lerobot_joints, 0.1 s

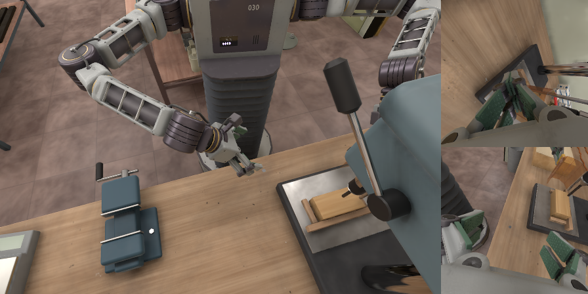R joints 89 42 -86 96 -56 67 -56, 553 -14 1119, -16 66 -73, 97 23 -1, 112. L joints 116 88 -116 127 58 -55 -41, 583 386 1098, 71 0 -70, 70 0 71, 0. Torso joints 390. Camera 848 -85 1655, -51 -1 -86, 4 100 -4
{"right_j1.pos": 89.4, "right_j2.pos": 42.1, "right_j3.pos": -85.8, "right_j4.pos": 95.6, "right_j5.pos": -55.7, "right_j6.pos": 67.4, "right_j7.pos": -55.9, "right_grip.pos": 100, "left_j1.pos": 115.8, "left_j2.pos": 88.3, "left_j3.pos": -116.3, "left_j4.pos": 126.8, "left_j5.pos": 58.0, "left_j6.pos": -55.3, "left_j7.pos": -41.5, "left_grip.pos": 0, "t1.pos": 390.4}

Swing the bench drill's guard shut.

{"right_j1.pos": 89.3, "right_j2.pos": 42.0, "right_j3.pos": -85.8, "right_j4.pos": 95.4, "right_j5.pos": -55.7, "right_j6.pos": 67.4, "right_j7.pos": -56.0, "right_grip.pos": 100, "left_j1.pos": 114.4, "left_j2.pos": 84.4, "left_j3.pos": -115.3, "left_j4.pos": 131.6, "left_j5.pos": 52.5, "left_j6.pos": -61.1, "left_j7.pos": -29.0, "left_grip.pos": 0, "t1.pos": 390.4}
